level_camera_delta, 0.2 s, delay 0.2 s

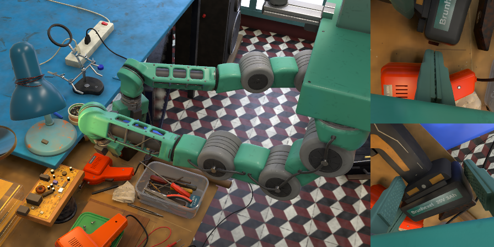R -152 1157 1185, -10 99 -7, 80 13 59, 91. L -179 1163 1091, 20 93 31, 85 0 -52, 0. Base. Camera 1204, 2 68 73, 100 -4 0

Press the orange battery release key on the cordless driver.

R502501501500500500499 L503517504501500500500 B500500500
